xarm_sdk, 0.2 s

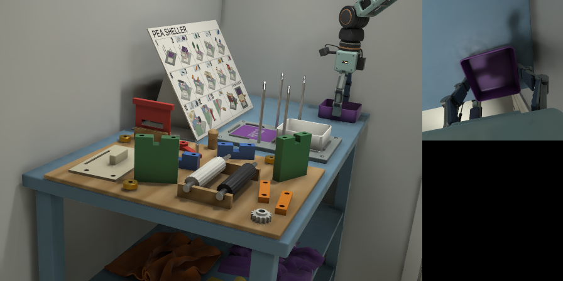R 460 -448 888, 0 -1 -100, -12 -99 0, 115. Base. Camera 425 1176 1262, 25 -92 -31, -96 -28 6
arm.set_servo_cartesian([460.1, -448.2, 887.8, 179.7, -0.3, -7.1])
arm.set_gripper_position(707)
base.move(0.0, 0.0, 0.0)

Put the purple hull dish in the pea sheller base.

arm.set_servo_cartesian([460.1, -448.2, 890.6, 179.7, -0.3, -7.1])
arm.set_gripper_position(658)
